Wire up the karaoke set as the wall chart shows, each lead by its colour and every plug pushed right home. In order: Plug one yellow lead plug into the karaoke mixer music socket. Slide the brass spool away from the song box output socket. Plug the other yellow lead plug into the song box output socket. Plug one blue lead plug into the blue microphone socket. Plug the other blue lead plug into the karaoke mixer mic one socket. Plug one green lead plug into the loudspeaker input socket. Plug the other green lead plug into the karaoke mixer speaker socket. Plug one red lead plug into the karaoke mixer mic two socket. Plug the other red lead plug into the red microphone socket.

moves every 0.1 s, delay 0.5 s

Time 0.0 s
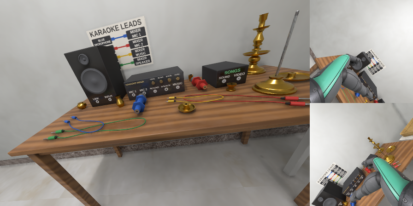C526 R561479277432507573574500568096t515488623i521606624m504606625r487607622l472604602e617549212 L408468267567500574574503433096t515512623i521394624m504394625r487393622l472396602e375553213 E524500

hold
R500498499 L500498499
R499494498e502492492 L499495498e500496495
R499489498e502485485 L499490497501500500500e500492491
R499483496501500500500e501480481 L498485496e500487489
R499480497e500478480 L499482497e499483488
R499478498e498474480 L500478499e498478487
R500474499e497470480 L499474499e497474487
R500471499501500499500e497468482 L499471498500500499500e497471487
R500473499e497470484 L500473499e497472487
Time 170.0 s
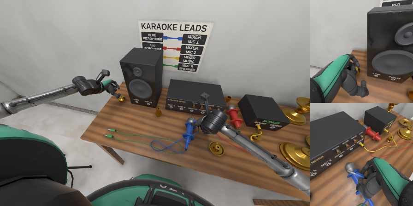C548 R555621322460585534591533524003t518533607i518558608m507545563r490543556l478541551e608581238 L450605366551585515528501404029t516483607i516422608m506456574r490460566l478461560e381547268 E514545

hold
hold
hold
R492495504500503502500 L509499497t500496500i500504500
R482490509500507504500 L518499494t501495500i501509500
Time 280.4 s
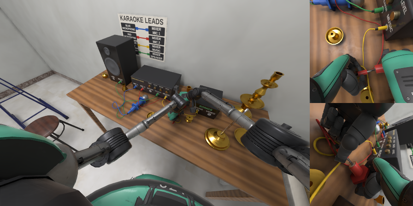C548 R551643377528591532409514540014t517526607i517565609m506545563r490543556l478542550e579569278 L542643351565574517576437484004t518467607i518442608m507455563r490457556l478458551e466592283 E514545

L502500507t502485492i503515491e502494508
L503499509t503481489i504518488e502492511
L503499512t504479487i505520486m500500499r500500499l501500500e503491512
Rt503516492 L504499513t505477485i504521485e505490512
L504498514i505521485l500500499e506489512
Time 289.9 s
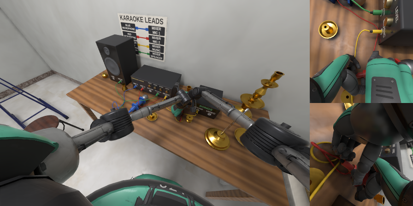C548 R552643378528591532410514540032t514513608i516578608m506543571r490541561l478540555e579568278 L549643361564570531575434496020t517478607i517430607m506456575r490460565l479461559e469579297 E514545

R497453494t499497506 L473458488t498514509i499489508e469502502
R497453493 L471458488i499491507e472505497
R496453492t500499501i500500501r500499501 L470459488i499494506
R496456492 L471462488t499502501
R496461493 L474466489
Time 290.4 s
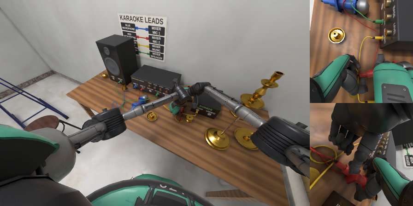C548 R551632377528591532409514540032t516514609i516579609m506543574r490541564l478540558e585565277 L543633357564570531575434496020t517477607i517429608m506456574r490460566l479461559e460580298 E514545

R497470495 L480473492t501500500
R498478497e505488501 L485480495t501500500
R499489498 L492490498
hold
hold
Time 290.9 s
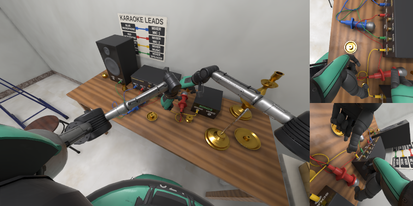C548 R550606373528590532409513540040t515509615i515584616m506543574r490540566l478540559e596556275 L527610351564570531575433496040t514491615i515415617m506456574r490460566l479461559e443581298 E514545

L501499500
hold
hold
hold
hold
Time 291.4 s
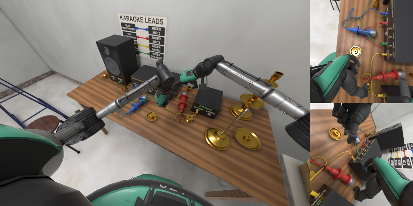C548 R549599372528591532409513540040t515509616i515584616m506543574r490540566l478540559e597553275 L522603349564570531575434496040t515491615i515415617m506456574r490460566l479461559e440581298 E514545

hold
hold
hold
hold
hold
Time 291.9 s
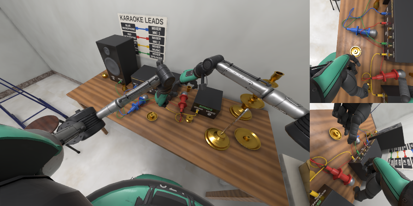C548 R549599372528591532409513540040t515509616i515584616m506543574r490540566l478540559e597553275 L522603349564570531575434496040t515491615i515415617m506456574r490460566l479461559e441580298 E514545

hold
hold
hold
hold
hold
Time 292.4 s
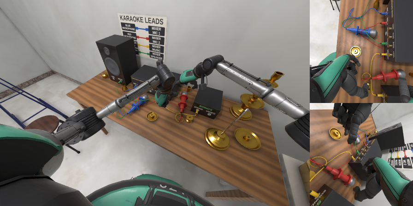C548 R549599372528591532409513540040t515509616i515584616m506543574r490540566l478540559e597553275 L522603349564570531575434496040t515491615i515415617m506456574r490460566l479461559e441580298 E514545

done
